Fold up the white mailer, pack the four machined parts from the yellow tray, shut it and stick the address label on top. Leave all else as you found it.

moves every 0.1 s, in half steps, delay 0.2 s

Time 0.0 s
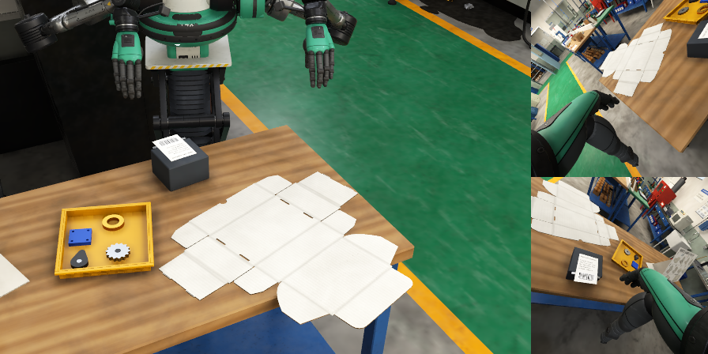C536 R418732677500600500511500401096t515488623i521606624m504606625r487607622l472604602e341718726 L539733700500600500488500599096t515512623i521394624m504394625r488393622l472396602e566736785

hold
R500492502e508510497 L500492502
R500476502e520518496 L500476502e501474506
R500464502498500500500e526516499 L500464502e501456510
R500466502e528512503 L500466502e501454512
R500482500e528522501 L498480500e501468508
R500496498502500500500e524528498 L500496498e500486504
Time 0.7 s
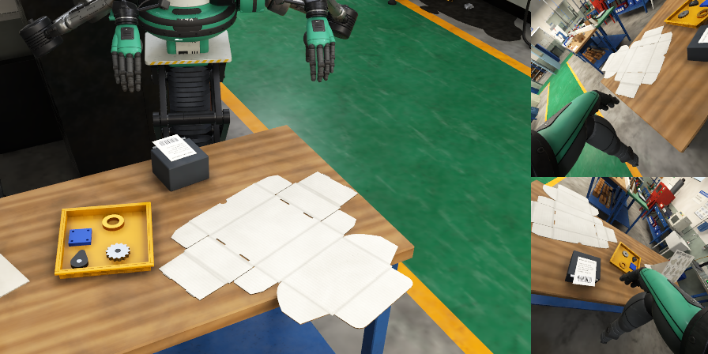C536 R418726677500600499511499401096t515488623i521606624m504606625r487607622l472604602e345721725 L539728700500600500488500599096t515512623i521394624m504394625r488393622l472396602e567730786

R500504496e514518497 Le502498502
hold
hold
hold
B499501500
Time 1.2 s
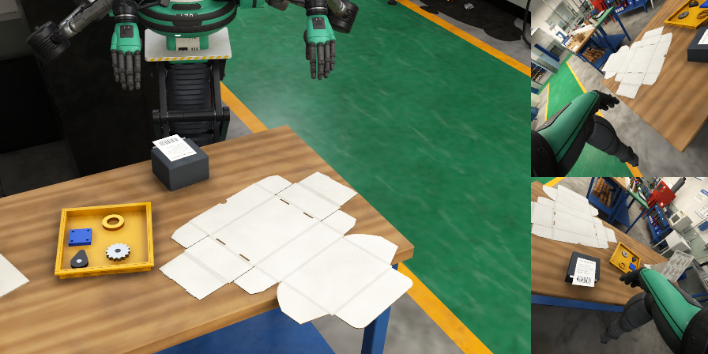C536 R418726676500600500511500401096t515488623i521606624m504606625r487607622l472604602e349725725 L539727699500600500488500599096t515512623i521394624m504394625r488393622l472396602e567726787

B498505498
L500500500 B495511495
B492518492
B490524489
B488530487
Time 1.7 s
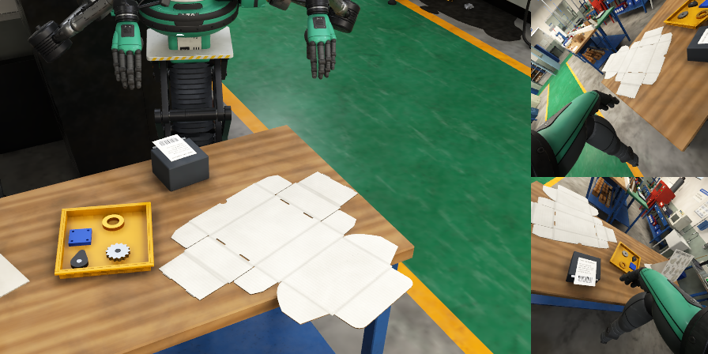C536 R419726678500600500510500400096t515488623i521606624m504606625r487607622l472604602e351725727 L540727700500600500489500599096t515512623i521394624m504394625r488393622l472396602e569726788

B485535485
B483539483
B483542481
B482545481
B481547480
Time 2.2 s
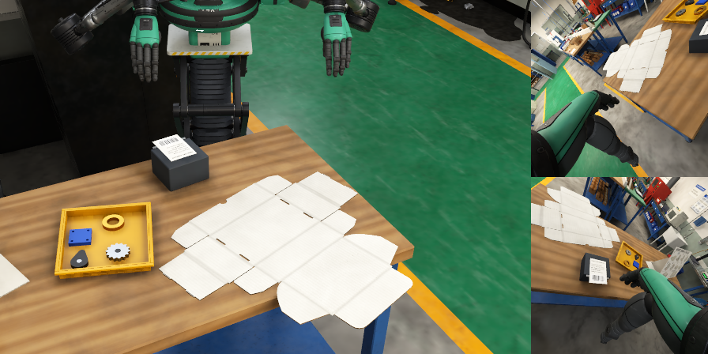C536 R430725690500600500504500400096t515488623i521606624m504606625r487607622l472604602e363725741 L552726705500600500494500600096t515512623i521394624m504394625r488393622l472396602e584726790

B480547480
B481546480
B482545480
B483542481
B483539483
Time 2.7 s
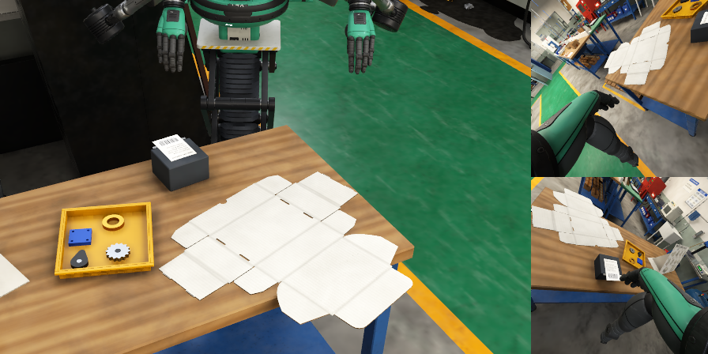C536 R447725704500600500497500400096t515488623i521606624m504606625r487607622l472604602e383725759 L570726710500600500502500600096t515512623i521394624m504394625r488393622l472396602e607726792

B485535485
B487530487
B490524490
B493518492
B495511495
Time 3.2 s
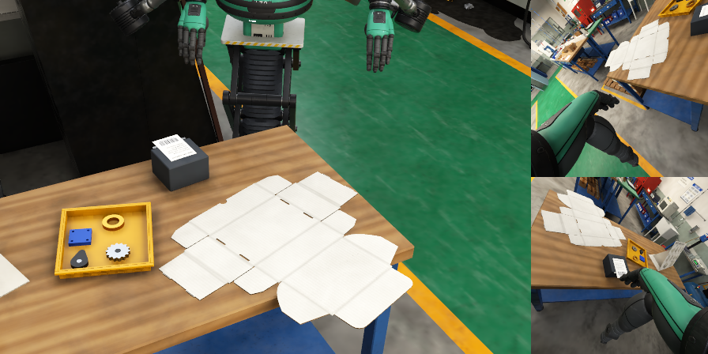C536 R460725714500600500491500400096t515488623i521606624m504606625r487607622l472604602e400725774 L583727712500600500508500600096t515512623i521394624m504394625r488393622l472396602e626726792

B498505497
B500505498
B500512495
B500522492
B501531488
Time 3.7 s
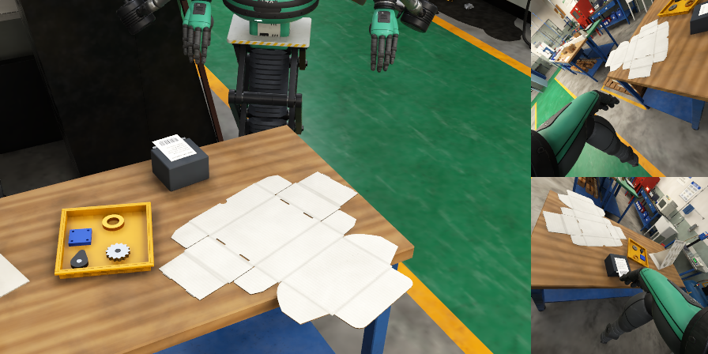C536 R462725716500600500490500401096t515488623i521606624m504606625r487607622l472604602e405725777 L585726712500600500509500600096t515512623i521394624m504394625r488393622l472396602e631726792

B502539485
B502546482
B502551480
B503554478
B503556477
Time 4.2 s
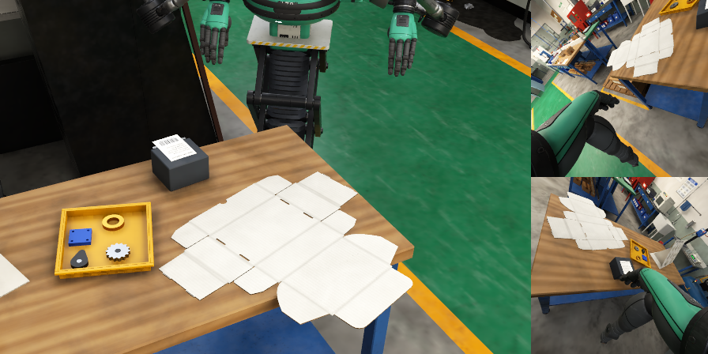C536 R474725716500600500485500401096t515488623i521606624m504606625r487607622l472604602e420725780 L597726706500600500514500599096t515512623i521394624m504394625r488393622l472396602e647726784

B503557477
B502557478
B502554479
B502550481
B502544483
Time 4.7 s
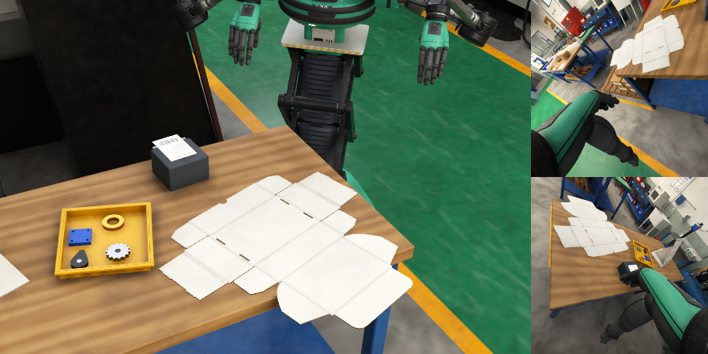C536 R497725714500600500476500403096t515488623i521606624m504606625r487607622l472604602e446725783 L618727693500600500523500597096t515512623i521394624m504394625r488393622l472396602e672726767

B502537485
B502529488
B501520492
B500510496
B501505498
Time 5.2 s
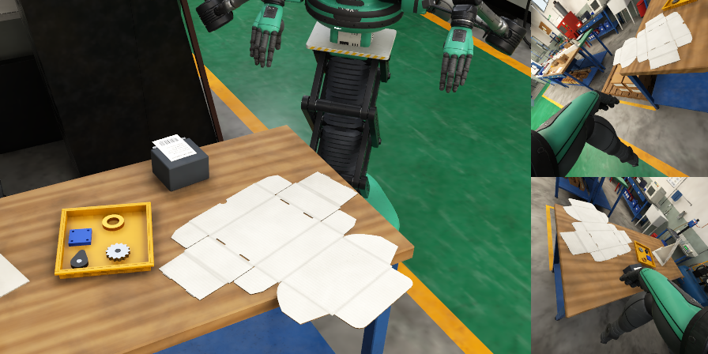C536 R511725711500600500470500405096t515488623i521606624m504606625r487607622l472604602e466725783 L631727684499600500529500596096t515512623i521394624m504394625r488393622l472396602e690726754

B505509496
B510520491
B516531486
B521540483
B525547480
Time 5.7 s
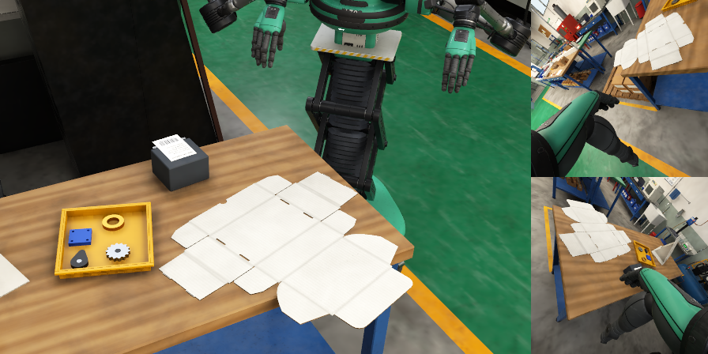C536 R513725709501600499468500405096t515488623i521606624m504606625r487607622l472604602e471725782 L632726679500600499531501595096t515512623i521394624m504394625r488393622l472396602e695726748

B528552477
R498500500 B530555474
B531557474
B531557474
B530555475
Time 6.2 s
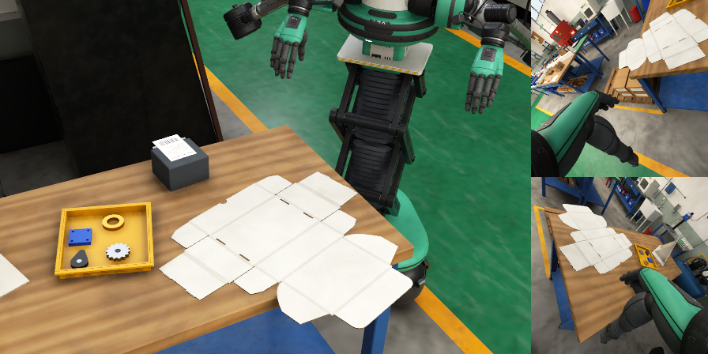C536 R527725692500600500460500408096t515488623i521606624m504606625r487607622l472604602e489725770 L643726652500600500539500592096t515512623i521394624m504394625r488393622l472396602e709726718

B527551477
B524545480
B519537484
B515528487
B509518492
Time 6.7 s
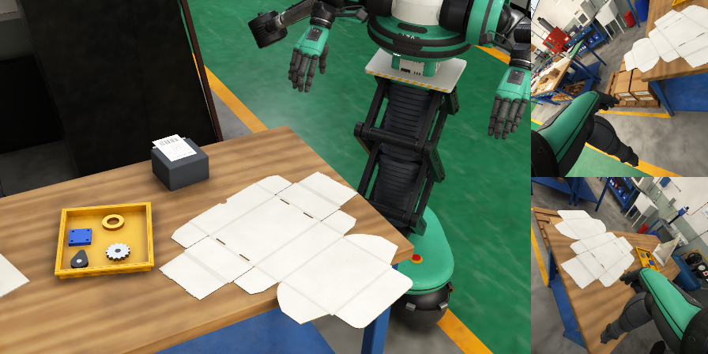C536 R539725674500600500453500412096t515488623i521606624m504606625r487607622l472604602e507725755 L651727624500600500546500589096t515512623i521394624m504394625r488393622l472396602e723726683

B504508496
B504504497
B509507495
B516513490
B523518486
